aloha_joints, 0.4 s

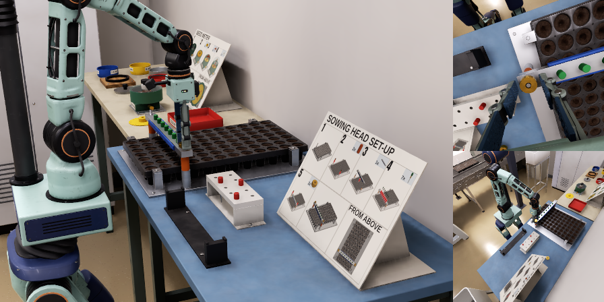R joints -10 1 11 123 -1 55 -157, 360 120 1032, 1 -1 -100, 3 100 -1, 45. Torso joints 349. Base. Camera -147 -1669 1656, 31 89 -34, 94 -35 -4
[-0.172, 0.023, 0.189, 2.151, -0.020, 0.965, -2.736, 0.32, 0.349, 0.000, 0.000, 0.000]

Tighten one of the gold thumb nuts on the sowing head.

[-0.172, 0.023, 0.189, 2.151, -0.020, 0.965, -2.738, 0.00, 0.349, 0.000, 0.000, 0.000]
